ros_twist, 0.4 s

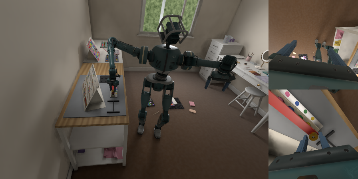R 263 -472 94, 0 0 -100, 33 94 0, 38. L 478 327 400, 0 0 -100, 0 -100 0, 110. Base. Camera 1323 -168 906, -81 -7 -59, -14 99 7

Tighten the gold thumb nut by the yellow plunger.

right_twist: {linear: {x: -0.001, y: 0.000, z: 0.000}, angular: {x: 0.00, y: 0.00, z: -0.44}}
right_gripper: {position: 0.000}
left_twist: {linear: {x: 0.000, y: 0.000, z: 0.000}, angular: {x: 0.00, y: 0.00, z: 0.00}}
left_gripper: {position: 0.110}
cmd_vel: {linear: {x: 0.000, y: 0.000}, angular: {z: 0.000}}
